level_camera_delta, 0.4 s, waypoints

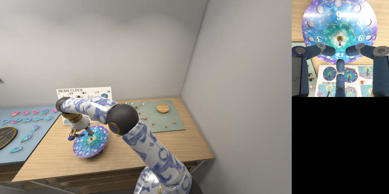R -366 564 323, 0 100 0, -91 0 41, 23, tips 0 -20 133, 17 10 132, -17 10 132. Base. Camera 705, 0 64 77, 100 0 0

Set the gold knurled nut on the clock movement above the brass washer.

R500500500500500500501t500500500i500500500m500500500 B500530500
